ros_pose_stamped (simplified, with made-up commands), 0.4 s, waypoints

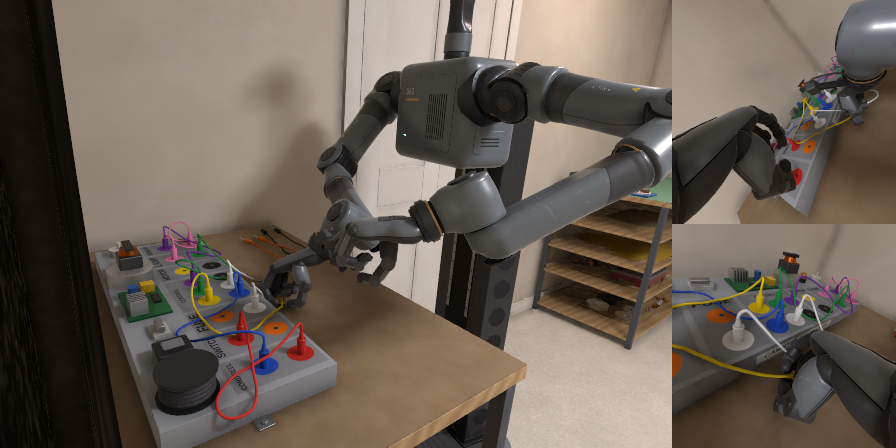R 538 139 6, 24 26 -93, 66 -75 -4, 6, tips 17 31 108, 25 62 109, 6 44 75, -13 42 69. L 488 334 146, 38 -13 -92, -78 50 -39, 9, tips 17 -29 108, 26 -64 109, 6 -44 75, -13 -40 67. Base. Camera 761 865 408, -40 -87 -28, -91 41 4
right_pose: {position: {x: 0.5381, y: 0.1390, z: 0.0064}, orientation: {x: -0.921, y: -0.345, z: -0.163, w: 0.083}}
right_gripper: {position: 0.0059}
right_thumb: {thumb_x: 0.0171, thumb_y: 0.0310, thumb_z: 0.1078}
right_index: {index_x: 0.0254, index_y: 0.0624, index_z: 0.1093}
right_middle: {middle_x: 0.0056, middle_y: 0.0443, middle_z: 0.0753}
right_ring: {ring_x: -0.0132, ring_y: 0.0419, ring_z: 0.0692}
left_pose: {position: {x: 0.4884, y: 0.3337, z: 0.1460}, orientation: {x: -0.477, y: 0.855, z: -0.152, w: 0.135}}
left_gripper: {position: 0.0086}
left_thumb: {thumb_x: 0.0171, thumb_y: -0.0287, thumb_z: 0.1081}
left_index: {index_x: 0.0255, index_y: -0.0641, index_z: 0.1086}
left_middle: {middle_x: 0.0056, middle_y: -0.0435, middle_z: 0.0746}
left_ring: {ring_x: -0.0131, ring_y: -0.0403, ring_z: 0.0667}
base: {forward: 0.0000, left: 0.0000, turn_left: 0.000}

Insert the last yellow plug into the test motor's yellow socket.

right_pose: {position: {x: 0.5380, y: 0.1357, z: -0.0010}, orientation: {x: -0.922, y: -0.375, z: -0.094, w: 0.012}}
right_gripper: {position: 0.0048}
right_thumb: {thumb_x: 0.0170, thumb_y: 0.0311, thumb_z: 0.1081}
right_index: {index_x: 0.0252, index_y: 0.0630, index_z: 0.1095}
right_middle: {middle_x: 0.0056, middle_y: 0.0439, middle_z: 0.0754}
right_ring: {ring_x: -0.0132, ring_y: 0.0409, ring_z: 0.0672}
left_pose: {position: {x: 0.4878, y: 0.3335, z: 0.1467}, orientation: {x: -0.478, y: 0.854, z: -0.151, w: 0.139}}
left_thumb: {thumb_x: 0.0178, thumb_y: -0.0282, thumb_z: 0.1072}
left_index: {index_x: 0.0256, index_y: -0.0640, index_z: 0.1087}
left_middle: {middle_x: 0.0056, middle_y: -0.0437, middle_z: 0.0751}
left_ring: {ring_x: -0.0135, ring_y: -0.0402, ring_z: 0.0664}
base: {forward: -0.0001, left: 0.0000, turn_left: 0.000}
